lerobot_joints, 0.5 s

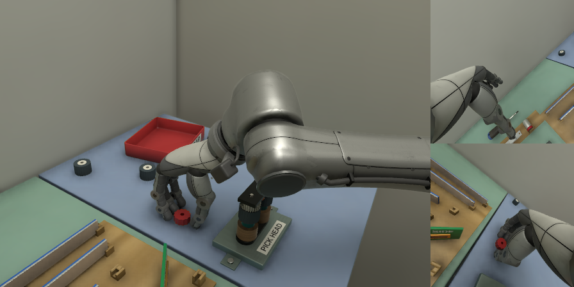R joints 20 36 -42 108 16 -66 43, 602 -202 865, 0 0 -100, 98 19 0, 30, tips 15 28 133, 25 74 135, 7 75 135, -11 73 131. L joints 42 38 -34 119 31 -100 55, 648 184 1101, 0 0 -100, -100 0 0, 104, tips 9 10 133, 25 -112 135, 6 -113 135, -11 -113 131. Torso joints 842. Base. Camera 302 77 1220, 58 -67 -48, -74 -67 5
{"right_j1.pos": 19.7, "right_j2.pos": 36.5, "right_j3.pos": -42.2, "right_j4.pos": 107.7, "right_j5.pos": 15.7, "right_j6.pos": -66.5, "right_j7.pos": 43.3, "right_grip.pos": 29, "right_thumb_x.pos": 14.9, "right_thumb_y.pos": 28.1, "right_thumb_z.pos": 133.3, "right_index_x.pos": 25.4, "right_index_y.pos": 74.3, "right_index_z.pos": 134.9, "right_middle_x.pos": 6.7, "right_middle_y.pos": 75.0, "right_middle_z.pos": 134.7, "right_ring_x.pos": -11.0, "right_ring_y.pos": 73.4, "right_ring_z.pos": 131.2, "left_j1.pos": 42.4, "left_j2.pos": 37.7, "left_j3.pos": -34.4, "left_j4.pos": 118.7, "left_j5.pos": 30.6, "left_j6.pos": -99.8, "left_j7.pos": 55.2, "left_grip.pos": 100, "left_thumb_x.pos": 8.8, "left_thumb_y.pos": 9.9, "left_thumb_z.pos": 133.1, "left_index_x.pos": 24.9, "left_index_y.pos": -112.5, "left_index_z.pos": 134.8, "left_middle_x.pos": 6.5, "left_middle_y.pos": -112.6, "left_middle_z.pos": 135.3, "left_ring_x.pos": -11.4, "left_ring_y.pos": -113.3, "left_ring_z.pos": 131.3, "t1.pos": 842.0, "forward.pos": 0.0, "left.pos": 0.0, "turn_left.pos": 0.0}

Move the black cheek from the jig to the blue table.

{"right_j1.pos": 20.1, "right_j2.pos": 36.9, "right_j3.pos": -41.8, "right_j4.pos": 109.0, "right_j5.pos": 16.5, "right_j6.pos": -67.9, "right_j7.pos": 43.4, "right_grip.pos": 35, "right_thumb_x.pos": 13.8, "right_thumb_y.pos": 23.6, "right_thumb_z.pos": 134.7, "right_index_x.pos": 24.4, "right_index_y.pos": 77.2, "right_index_z.pos": 135.9, "right_middle_x.pos": 6.7, "right_middle_y.pos": 76.0, "right_middle_z.pos": 135.7, "right_ring_x.pos": -11.0, "right_ring_y.pos": 76.3, "right_ring_z.pos": 131.2, "left_j1.pos": 42.5, "left_j2.pos": 37.7, "left_j3.pos": -34.4, "left_j4.pos": 118.7, "left_j5.pos": 30.6, "left_j6.pos": -99.8, "left_j7.pos": 55.2, "left_grip.pos": 100, "left_thumb_x.pos": 8.8, "left_thumb_y.pos": 9.9, "left_thumb_z.pos": 133.1, "left_index_x.pos": 24.9, "left_index_y.pos": -112.5, "left_index_z.pos": 134.8, "left_middle_x.pos": 6.5, "left_middle_y.pos": -112.6, "left_middle_z.pos": 135.3, "left_ring_x.pos": -11.4, "left_ring_y.pos": -113.3, "left_ring_z.pos": 131.3, "t1.pos": 841.9, "forward.pos": 0.0, "left.pos": 0.0, "turn_left.pos": 0.0}
